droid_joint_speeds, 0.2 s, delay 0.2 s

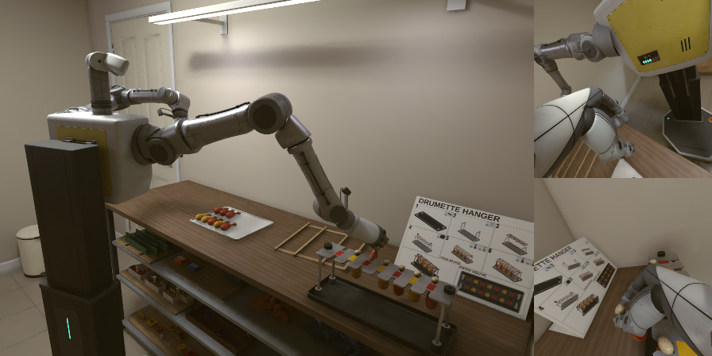R joints 18 114 -101 85 -33 -26 -104, 271 -917 190, 69 -25 -67, -39 -92 -7, 6, tips 16 35 134, 17 64 136, 7 49 67, -11 47 60. L joints 97 40 -65 121 132 -65 -45, 374 -68 388, 0 0 -100, 79 61 0, 35, tips 14 -25 134, 25 -77 136, 7 -76 135, -11 -44 71. Torso joints 874. Base. Camera -832 -964 691, 89 36 -27, 38 -92 2

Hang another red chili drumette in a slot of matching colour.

[-0.06, 0.01, -0.05, 0.03, -0.10, -0.10, 0.06, 1.00, 0.000, 0.000, 0.000, 0.000, 0.000, 0.000, 0.000, 0.000, 0.000, 0.000, 0.000, 0.000, 0.00, 0.00, 0.00, -0.01, 0.00, 0.00, 0.00, 0.66, 0.000, 0.000, 0.000, 0.000, 0.000, 0.000, 0.000, 0.000, 0.000, 0.000, 0.000, 0.000, 0.000, 0.000, 0.000, 0.00]
